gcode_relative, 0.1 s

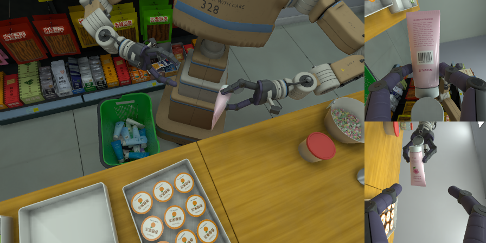R 464 -118 1055, 30 95 4, -1 -4 100, 76, tips 0 -47 146, 0 46 146. L 488 48 1031, 37 -91 -17, -11 -23 97, 38, tips 0 28 146, 0 -26 146. Camera 875 -59 1542, -47 0 -88, -22 97 12

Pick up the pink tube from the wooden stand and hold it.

T1 G91 G1 X4.7 Y17.0 Z0.3 A-0.5 B0.0 C0.7 S75.9
T2 G91 G1 X-5.0 Y-6.9 Z5.6 A-3.1 B1.3 C1.7 S22.9
